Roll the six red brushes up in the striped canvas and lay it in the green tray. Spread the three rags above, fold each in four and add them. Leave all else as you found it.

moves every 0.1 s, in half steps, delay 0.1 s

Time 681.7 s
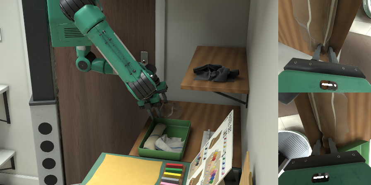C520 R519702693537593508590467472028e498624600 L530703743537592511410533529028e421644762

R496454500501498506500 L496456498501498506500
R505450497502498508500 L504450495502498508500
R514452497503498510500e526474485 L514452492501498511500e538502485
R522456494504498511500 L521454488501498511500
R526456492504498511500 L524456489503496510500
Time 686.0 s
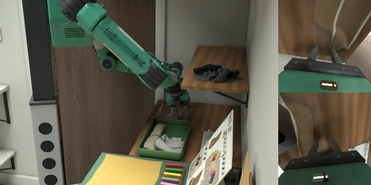C520 R553701688528596502593473474044e509614605 L548703738505598521403500524044e456639749

hold
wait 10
R497506499 L500504500502498503497
R497512499 L501510497502498508500
R497514499 L501514497502498508500
R499512498 L501514497502498508500
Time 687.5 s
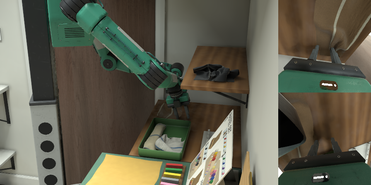C520 R553703688528596502593473474044e509615605 L548705738502598522403496523041e459638748

R497508499 L499508498
hold
hold
hold
hold
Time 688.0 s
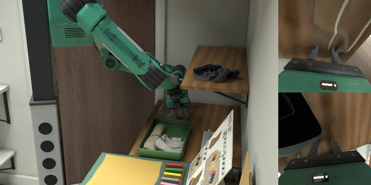C520 R553704688528596502593473474044e508615606 L549706738499597522403494522041e460638747

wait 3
L498500501500500500497
hold
L498498501500500500497
hold
L497498499500500500497
